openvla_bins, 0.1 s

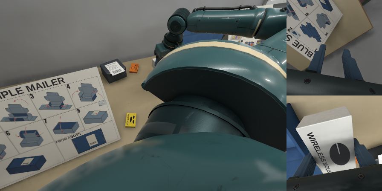R 95 -130 583, -9 51 86, -92 29 -27, 66. L -469 55 183, -11 62 78, -50 64 -58, 34. Base. Head -60 48. Camera 514, 0 -67 -74

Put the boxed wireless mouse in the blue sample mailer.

146 128 135 128 128 128 134 128 128 128 128 128 128 79 128 128 128 128 128
